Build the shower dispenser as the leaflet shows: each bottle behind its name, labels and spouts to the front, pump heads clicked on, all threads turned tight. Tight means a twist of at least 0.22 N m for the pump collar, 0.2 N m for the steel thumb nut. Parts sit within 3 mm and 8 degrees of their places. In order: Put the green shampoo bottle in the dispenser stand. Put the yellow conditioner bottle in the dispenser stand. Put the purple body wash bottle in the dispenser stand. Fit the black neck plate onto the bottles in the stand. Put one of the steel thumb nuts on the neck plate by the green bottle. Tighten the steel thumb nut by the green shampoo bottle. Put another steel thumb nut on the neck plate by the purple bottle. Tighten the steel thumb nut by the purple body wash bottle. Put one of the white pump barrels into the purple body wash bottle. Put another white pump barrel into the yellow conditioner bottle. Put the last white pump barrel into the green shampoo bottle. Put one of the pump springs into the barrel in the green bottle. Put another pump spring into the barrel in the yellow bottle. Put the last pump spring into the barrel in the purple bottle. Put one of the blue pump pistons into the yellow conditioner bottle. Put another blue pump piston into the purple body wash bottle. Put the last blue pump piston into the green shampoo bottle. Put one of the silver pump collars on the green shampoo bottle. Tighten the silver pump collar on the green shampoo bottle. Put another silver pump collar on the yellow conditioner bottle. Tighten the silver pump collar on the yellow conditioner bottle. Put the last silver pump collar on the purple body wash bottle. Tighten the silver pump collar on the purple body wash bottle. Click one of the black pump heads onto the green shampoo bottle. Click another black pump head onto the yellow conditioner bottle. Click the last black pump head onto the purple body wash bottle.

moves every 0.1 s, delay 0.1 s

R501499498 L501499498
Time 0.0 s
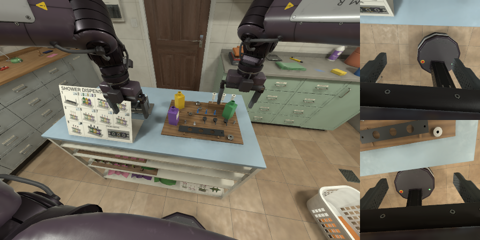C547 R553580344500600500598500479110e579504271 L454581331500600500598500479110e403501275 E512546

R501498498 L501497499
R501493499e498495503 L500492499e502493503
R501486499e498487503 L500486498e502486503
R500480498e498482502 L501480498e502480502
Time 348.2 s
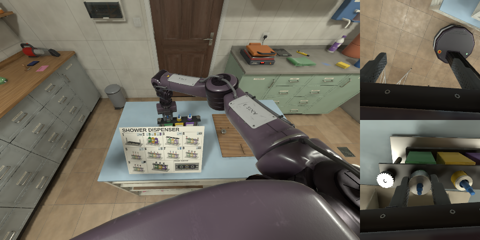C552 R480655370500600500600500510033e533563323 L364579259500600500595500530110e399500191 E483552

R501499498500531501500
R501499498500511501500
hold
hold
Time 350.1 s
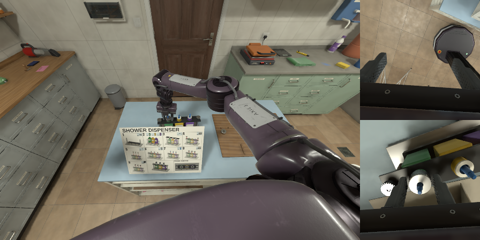C552 R480656370500600500600500507042e533563323 L364579259500600500595500530110e399500191 E483552

R502499498500445500500
R502499499500445500500e493489499
R502499499500446500500
R502498499501446500500
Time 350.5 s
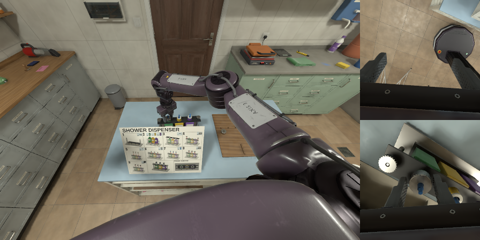C552 R481655370500600500561500579042e532557324 L364579259500600500595500530110e399500191 E483552

R501499498501446500500
R502499498500446500500
R502499498500446500500
R502499499500446500500e494499499
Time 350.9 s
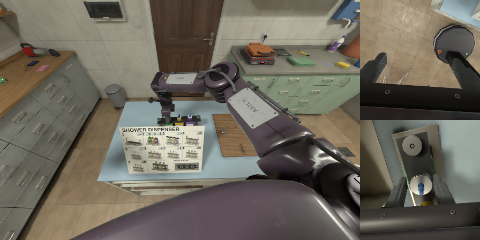C552 R480655370500600500493500600042e532554324 L364578259500600500595500530110e399500191 E483552

R502500499500445500500e495503499
R502500499500446500500e496503498
R502500499500446500500e496503498
R501499499500446500500e496503499
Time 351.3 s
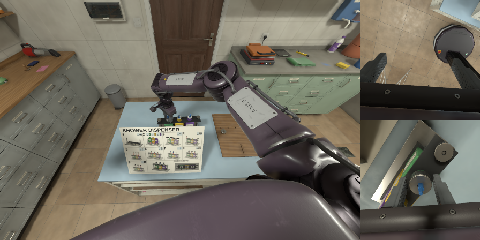C552 R481655370500600500421500562042e531554323 L364579259500600500595500530110e399500191 E483552

R501499499500445500500e497502499 Le499499504
R502499498500445500500e496502499
R502498499500446501500e497500500
R502500498500446500500e497503498
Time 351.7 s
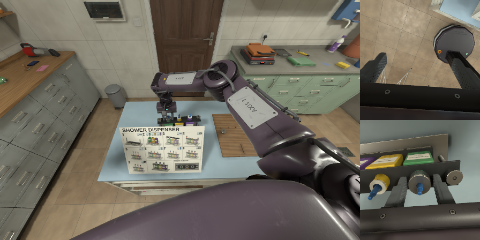C552 R481655370500600500404500473042e531553323 L364579259500600500595500530110e399500191 E483552

R502499499501446500500e497501499
R501500499500446500500e495503499
R502500499500445500500e496503500
R502499499500445500500e497504499
